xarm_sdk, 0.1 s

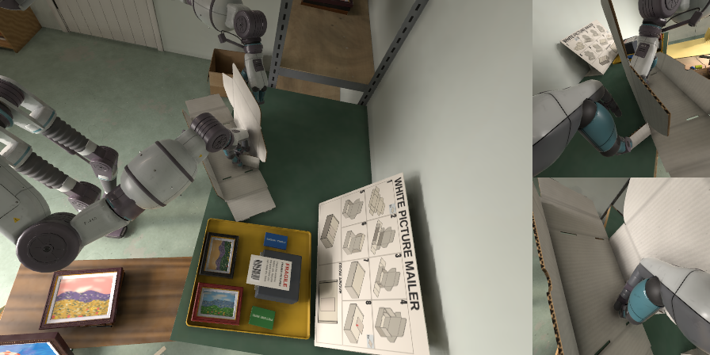R 749 -14 868, 23 -15 -96, 36 93 -6, 0, tips 11 45 152, 28 46 147, 9 57 78. L 744 192 945, -10 -9 -99, -62 79 0, 32, tips 22 -22 153, 22 -94 155, 9 -54 93. Base. Camera 818 -557 1692, 4 51 -86, 98 14 12
right.set_servo_cartesian([748.9, -13.5, 868.3, -176.5, 15.3, 159.8])
right.set_gripper_position(0)
right.move_thumb(10.7, 44.8, 151.8)
right.move_index(28.4, 46.3, 147.5)
right.move_middle(9.2, 56.7, 77.7)
left.set_servo_cartesian([744.4, 192.5, 945.0, -179.8, -7.8, -142.0])
left.set_gripper_position(230)
left.move_thumb(21.7, -21.7, 152.9)
left.move_index(21.5, -94.4, 154.8)
left.move_middle(8.8, -54.2, 93.2)
base.move(0.0, 0.0, 0.0)

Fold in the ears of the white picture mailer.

right.set_servo_cartesian([748.5, -11.8, 853.1, -177.1, 14.4, 159.7])
right.set_gripper_position(2)
right.move_thumb(22.4, 58.4, 148.7)
right.move_index(27.0, 52.1, 149.9)
right.move_middle(9.1, 55.6, 78.9)
left.set_servo_cartesian([741.3, 200.0, 937.0, -180.0, -6.9, -138.9])
left.set_gripper_position(207)
left.move_thumb(20.7, -24.7, 153.0)
left.move_index(21.5, -90.4, 154.8)
left.move_middle(8.8, -54.2, 93.3)
